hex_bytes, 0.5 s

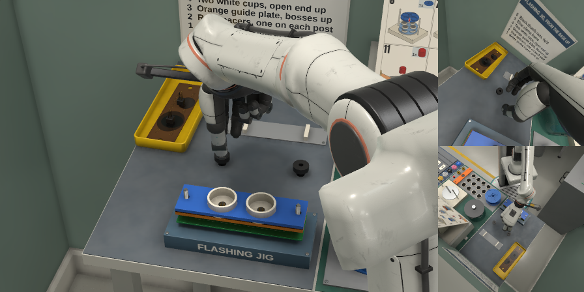R -12 794 989, -1 100 -1, 22 1 98, 38, tips 22 38 176, 33 96 178, 9 98 177, -14 57 93, -30 56 84. Base. Camera 892, -2 63 77, 100 3 0

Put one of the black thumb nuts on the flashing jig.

8D9A26994800800800B417EF76D8218128468188068288188017FB82C7F97FD81B800800800
